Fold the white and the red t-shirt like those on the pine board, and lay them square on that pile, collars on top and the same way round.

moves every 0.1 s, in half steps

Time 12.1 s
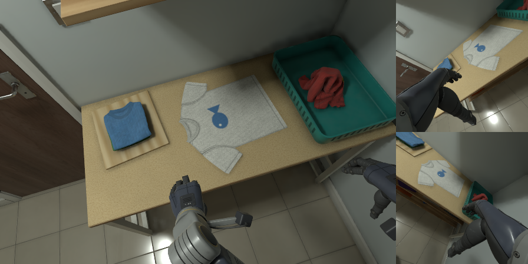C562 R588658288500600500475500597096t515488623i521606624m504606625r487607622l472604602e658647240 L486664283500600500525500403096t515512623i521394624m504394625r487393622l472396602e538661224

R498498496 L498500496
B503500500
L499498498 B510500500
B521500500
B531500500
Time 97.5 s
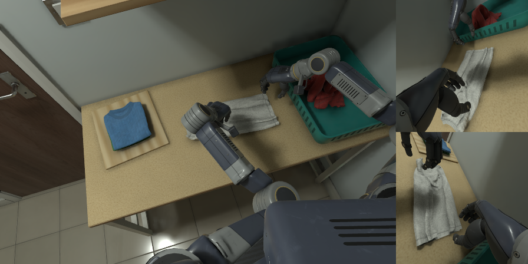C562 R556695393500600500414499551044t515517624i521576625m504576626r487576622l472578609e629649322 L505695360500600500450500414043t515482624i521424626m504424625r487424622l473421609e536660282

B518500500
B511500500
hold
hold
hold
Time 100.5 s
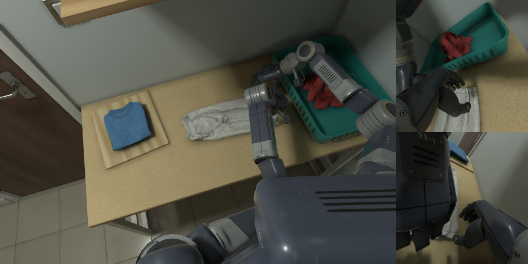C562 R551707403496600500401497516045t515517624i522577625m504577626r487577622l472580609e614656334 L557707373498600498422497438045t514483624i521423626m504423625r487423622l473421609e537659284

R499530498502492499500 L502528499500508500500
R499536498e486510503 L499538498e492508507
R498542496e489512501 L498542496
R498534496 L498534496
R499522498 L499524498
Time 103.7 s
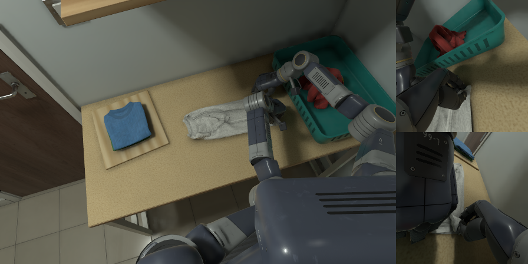C562 R550718403496600501401496513000t517545621i521560625m504557624r488555622l472557610e611660334 L557718374498600498420497440000t517456621i522441625m504441624r487444621l472442609e534662285

Ri499480492r500498500 Li498519492m500509497r500502500l500502500
Rt503525487i500480492m501491496r500498500l500498500 Lt502475487
Ri500479492 Ll500501500
Lr500501500
Rm500492496r500499500l500499500 Li498520492l500501500
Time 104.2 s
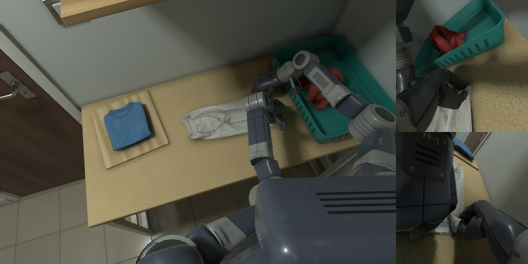C562 R550718404496600501401496513000t517546621i523559625m505555624r488553622l472555610e611660334 L557718374498600498420497440000t517456621i522441625m504442624r487446621l472444609e534662285

Rr500499500l500499500 Lt502475486m501509496r500501500l500501500
Rt503524486m500491496 Lt502474486i497520492
Lr500501500
Rr500499500 Ll500501500
Rl500499500
hold
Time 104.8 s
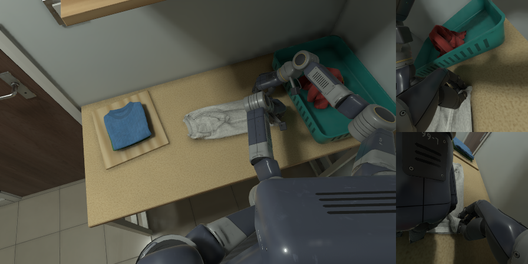C562 R550718404496600501401496513000t517546621i525558626m504554624r488551622l472553610e611660334 L557718374498600498420497440000t517456622i524442625m504442624r487447622l472446609e534662285

R500500496i495480491 L495500496
R497492495499500498500 L495492496
R494480494 L493480495502500499500
R491468496499500498500t502524487 L488468495
R486460496501500497500 L485460494502500499500
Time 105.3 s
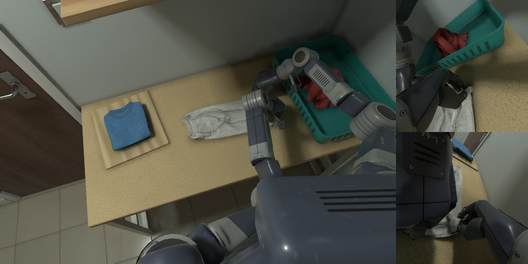C562 R549713403498600500401498513000t517547621i526558625m504553624r488551622l472553610e611659334 L556713373498600499420498440000t517456622i524442625m504442624r487448622l472446609e535661284

R479454495500500496500 L483456493501500497500
R478456494t502524487 L480456493501500497500
R476460493i493479492 L478460494502500499500
R473464492501500497500e492476511 L476466493502500499500e505484502
R470466491t503524486i496478491m501493497r500499500e491476512 L470466491
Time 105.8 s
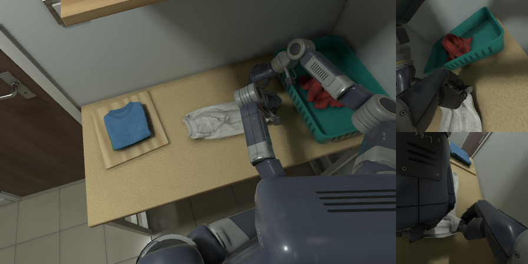C562 R543702402501600500401501513000t515547621i516561627m503553624r488551622l472553610e611653337 L550702372500600500420500440000t517456622i524442625m504442624r487448622l472446609e537658283

R466466491500500500500t504525486i503475490l500499500e489482508 L466466489
R462466489t504525486m501492497 L465468490
R459466488 L460468490
R457468487 L458468489
R457470487r500499500 L455470488
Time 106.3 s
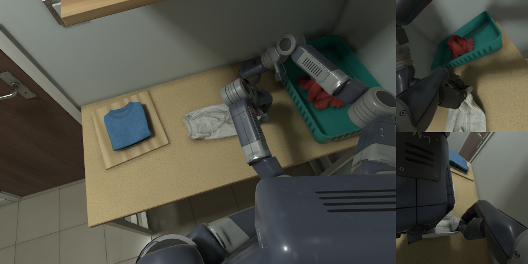C562 R532694400500600500401500513000t516547621i516561626m503552624r488550622l472552610e607648339 L539694370500600500420500440000t517456622i524442625m504442624r487448622l472446609e538656284

R457472487i504474490 L453472489
R455474488 L452476487m500510496
R452478487e474482512 L454478486i496520491e494490515
R452482487t503526485i502474489l500499500 L454482486e492490515
R454484486 L452486487r500501500e489494517
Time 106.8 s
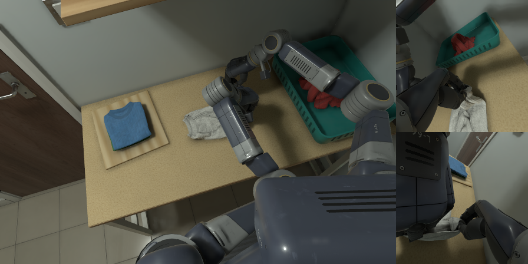C562 R519688397500600500401500513000t517547621i519561627m504551624r488549622l472551610e601644342 L526688367500600500420500440000t515456621i519442625m504444624r487448622l472446609e536654287

R455490488m501493496 L453490489i500521491e490496515
R457496487m501493496 L456494490
R457500487 L457500487
R455504488 L457506487t502475486i494520492l500501500
R455508488 L455508488r500501500
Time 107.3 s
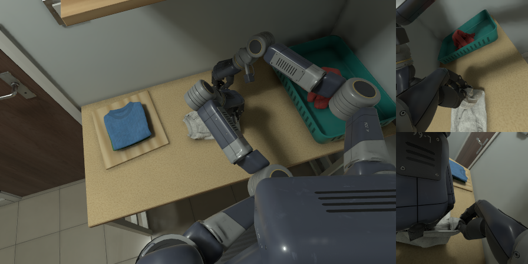C562 R508687394500600500401500513000t517547621i519561627m504551624r488549622l472551610e593643344 L515688364500600500420500440000t517453621i528444625m504446623r487449622l472446609e533655291

R454512486 L453512489m501507497
R454518486 L452518487t503476487
R455520488e465504503 L454520486r500501500l500501500e481508515
R455522488e464502501 L455522488m500508497e482504517
R455522488 L456524490t503475486
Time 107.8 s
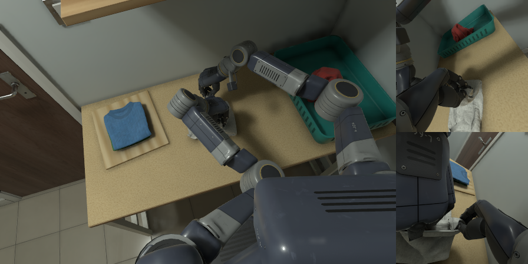C562 R495694391500600500401500513000t517547621i519561627m504551624r488549622l472551610e584644345 L501693362500600500420500440000t517452621i529445626m504446624r487450622l472448609e529657294

R458524486 L458526489
R459526488 L460526490i491519492m501508496r500501500l501501500
R463528491 L462528489
R466526491 L465528490i491520491
R467528490 L468530492t504476486m501509496
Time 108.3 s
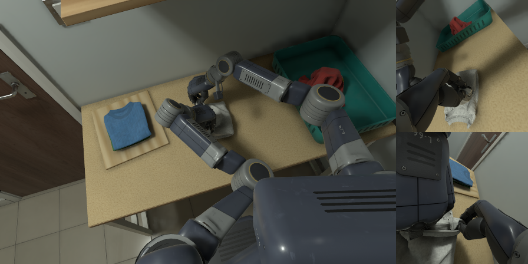C562 R484701389500600500401500513000t517547621i519561627m504551624r488549622l472551610e574648345 L491701359500600500420500440000t516451621i526444626m504446624r487451622l473449609e523662297

R470534491 L471532493
R475534491 L473534492
R480532493 L478534494m500509496e485510506
R484528495 L484528495i493522490
R488520495 L489518497
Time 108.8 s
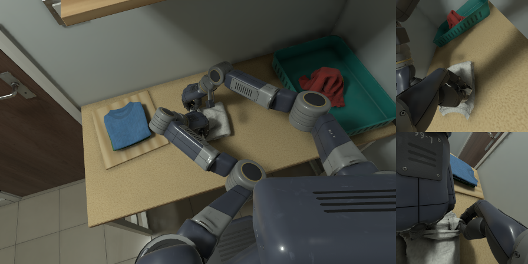C562 R478710388500600500401500513000t517547621i519561627m504551624r488549622l472551610e567652343 L485710358500600500420500440000t515451621i526444626m504446624r487451622l473449609e519666298

R495510496 L494512497
R498502496
hold
L499498498
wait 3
R503500496
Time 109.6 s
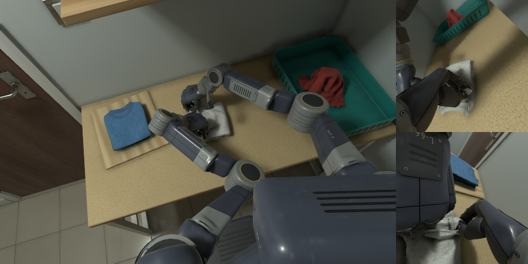C562 R477711388500600500401500513000t517547621i519561627m504551624r488549622l472551610e566653342 L484711358500600500420500440000t515451621i526443626m503446624r487451622l473449609e518667298

hold
hold
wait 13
R506498499 L506500499
R512498500 L512500500
R517498502e509496504 L516498500
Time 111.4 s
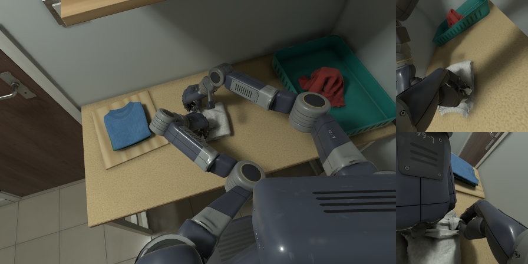C562 R479711388500600500401500513000t517547621i519561627m504551624r488549622l472551610e567653342 L485711358500600500420500440000t515451621i526444626m503446624r487451622l473449609e519667297

R517498502 L517498502
R514498501 L515498503
R513500500 L513500502
R509498500 L507500501
hold
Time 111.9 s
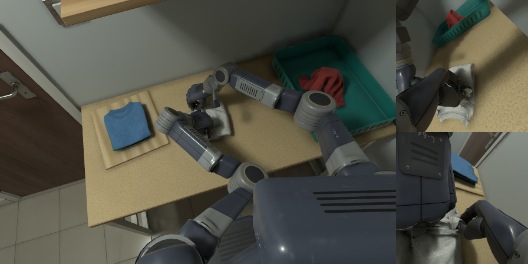C562 R482711389500600500401500513000t517547621i519561627m504551624r488549622l472551610e571653343 L489711359500600500420500440000t515451621i526444626m503446624r487451622l473449609e521667296

L501498497
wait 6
Rt502523488i501476490m500494497l500501500 Lt504479488i494520491m501508496
Rt500511495i501484494m500499498r500504500l500504500 Lt502491496i495512495m501503499r500496500l499496500
Rt498495502i502493498m500504501r500508500l500505500 Lt500507502i496503498m501498500r500492500l500495500
Rt499489503i504496498m500506501l500508500 Lt500513504i496499499m501496501l500492500
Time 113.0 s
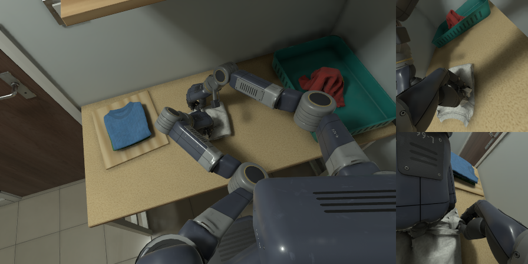C562 R482711389500600500401500513000t517547621i518561627m504552624r488551622l472553609e571653343 L489711359500600500420500440000t515451621i525443626m503446624r487449621l472447609e521667296

Rt497488503i502496498m500506501r500506500 Lt500515504r500494500l500494500
Rt498490502i501497499m500505501 Lt500512503i498500499m500497501
Rt499493501i501502500m500504501r500504500l500504500 Lt500508501i498497500m500495501r500496500l500495500
Rt500497500i500503500m500503500 Lt500502500i498496499m500495500
R498498496t500500499 Li499496500m500495500
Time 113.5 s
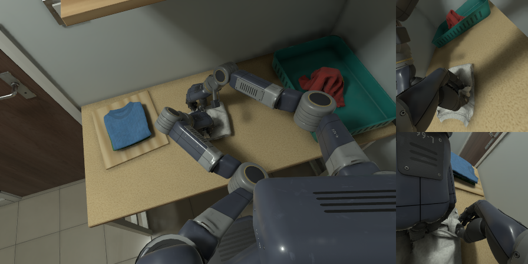C562 R482711389500600500401500513012t515532625i521558625m504560626r488560622l472562609e571653343 L489711359500600500420500440013t515468625i520440625m504440625r487440621l472438609e521667296

Rt500501500
Rt500498500i500504500m500503500r500503500l501503500 L498498496t500502499i500496500m500495500r500497500l500497500
R499498498 L496498497t500502500
R498498496t500495500i500505500m500505500r500505500l500506500 L496498497t500505500i501494500m500493500r500495500l500495500
R495496496 L496498497i501495500
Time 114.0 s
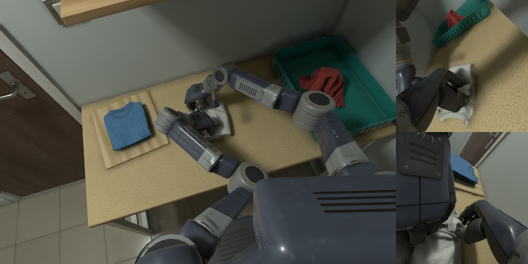C562 R482711389500600500401500513018t515530624i521563625m504564625r488564622l473565610e570653343 L488711359500600500420500440020t515469624i520435625m504434625r487436621l472434609e521667296

R495496496t500495500i500505500m500505500r500505500l500506500 L494498497t500506500i501493500m500493500r500495500l500495500
R493496495r500504500 L491498496t500504500i501494500m500495500r500496500
R477494492t500495500i500505500m500505500r500505500l500505500 L475494491t500505500i500495500m500495500r500495500l500495500
R450490484 L450490484i500499500m500500501e471496522
R431488478t500496500i500504500m500504500r500504500l500503500 L432488480t500504500m500501500r500496500l500496500e462494530
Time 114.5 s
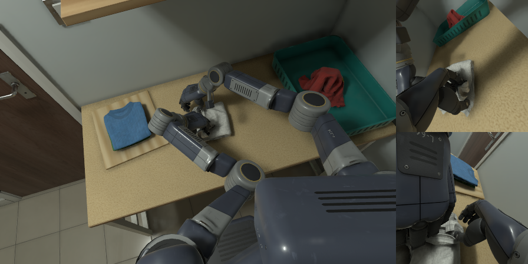C562 R476710387500600500401500513031t515524624i521570625m504570625r487570622l472573610e565652342 L482710358500600500420500440035t515476624i521427625m504426625r487430622l472427609e517667299

R429484477 L425486479i500501501l500498500e454496532
R446480480500502500500t500497500i500503500m500503500r500503500l500503500 L439482483t500503500i500499501m500499500r500497500l500497500e458494527
R474476485500506500500 L466476489500504500500
R502466492503510501500t500497500i500503500m500503500r500503500l500503500 L488466495500506500500t500503500i500498500m500497500r500497500l500497500
R527452495501512502500 L500454500500506500500
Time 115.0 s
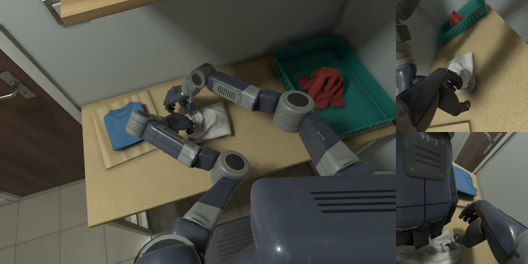C562 R463705383501600500401501516038t514521624i521573625m504574625r487574622l472576610e556647341 L469705354500600500419500442038t515479624i521427626m504427625r487426622l472424609e509665305

R541442496500514500500t501497500i500503500m500502500r500503500l500503500e557468521 L504446503500508500500t500503500i500497500m500497500r500497500l500497500
R550438496500516500500 L503444505500510500500l500498500e493464520
R554442495500516500500t500497500i500503500m500502500r500503500l500503500 L501450506500508500500t500503500i500497500m500497500r500497500l500497500e497454520
R556450494500516500500m500502500r500502500 L503458505500508500500e499450519
R554460495499516498500t500498500m500502500 L505470504500508500500e499460514
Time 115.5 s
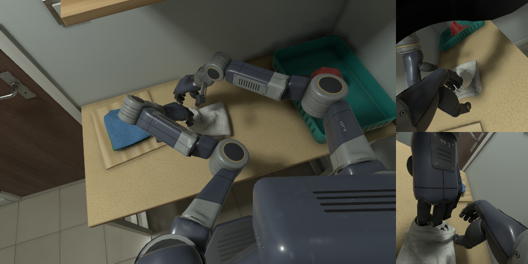C562 R477689383500600501405500532046t515517624i521578625m504577625r487578622l472580610e575638346 L469690356500600500414501449046t515483624i521422626m504422625r487422622l472420609e508655310

R553472496499516498500 L505484504500506500500e498478508
R552478495498514501500t500499500 L505494504500504500500e500486504
R551480493498514501500 L505496504500504500500e502484504
R551480493500516500500t500499500 L507496505t501501500e502482504
R553482494500516500500 L509496504500504500500e504482503
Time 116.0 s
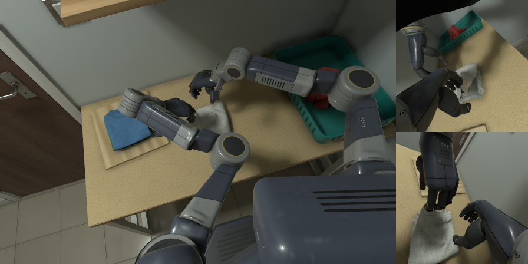C562 R492682382500600500411500546048t515515624i521578625m504578625r487579622l472581610e590633346 L471688358500600500412500453047t515484624i521422626m504422625r487421622l472419609e509649311

R555484493499514498500 L511496503e504482503
R555484493499514498500 L510496506500504500500e504486500
R556484494500516500500i500501500m500501500r500501500l500501500 L510496506t500501500i500499500m500499500r500499500l500499500e503488501
R558484494500516500500 L512496505500502500500e505480502
R559486491499516498500 L515496506500504500500e505480502
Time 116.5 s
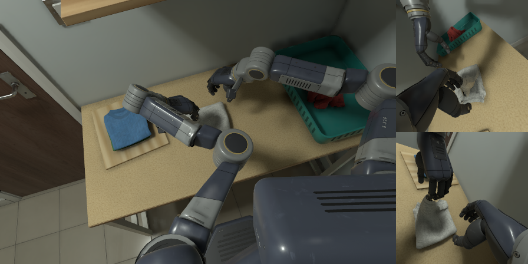C562 R508678380500600500419500559049t515515624i521579625m504579625r487579622l472581610e605628342 L474687360500600500410500456049t515485624i521421626m504421625r487421622l472419609e511644311

R559486491499516498500 L515496506e506486499
R560486493500514500500t500499500 L515496506501504502500e506486499
R560488493500514500500 L517498507e508484498
R561488492500516500500 L517498507500504500500e504482500
R564488492500516500500 L517496507e504482500
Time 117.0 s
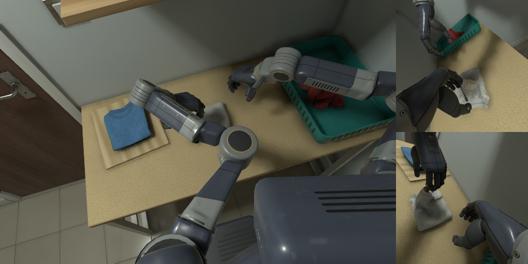C562 R525675379499600500429500570050t515514624i521579625m504579625r487579622l472581610e619625335 L478687362500600500409500459049t515485624i521421626m504421625r487420622l472418609e513640311

R566490491499514498500r500501500 L517498507502504499500e503486501
R565490490499514498500 L520498507502504499500
R565490490500516500500 L520498507500504500500
R568492490500516500500e544492460 L523496508
R570494491499516498500i500501500m500501500l500501500 L523498508500502500500t500501500i500499500m500499500r500499500l500499500
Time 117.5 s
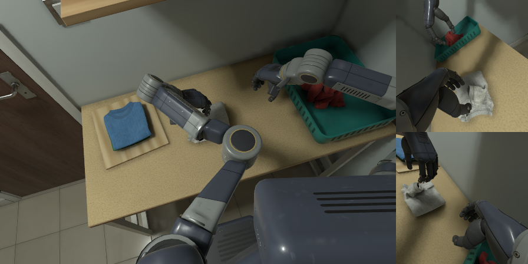C562 R544672377499600500440500580050t515514624i521579625m504579625r487580622l472581610e633623324 L484686365500600500408500462049t515485624i521421626m504421625r487420622l472418609e515637310

R572494490499516498500 L523500508500504500500
R571496489500514500500 L523500508500504500500
R571496489500514500500e539500447 L524498507502504499500
R569496490500514500500t500499500e533496448 L524498507
R563496491502514499500 L522498506500502500500
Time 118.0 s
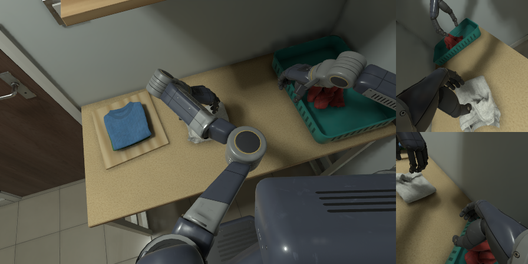C562 R565672374499600500452500588051t515514624i521580625m504580625r487580622l472582610e644623309 L491686368500600500406500465051t515486624i521420626m504420625r487420622l472418609e517637308

R550496491499512498500 L516498505500502500500
R537498493499508498500 L511498503
R522500495 L506500503
hold
R499498498
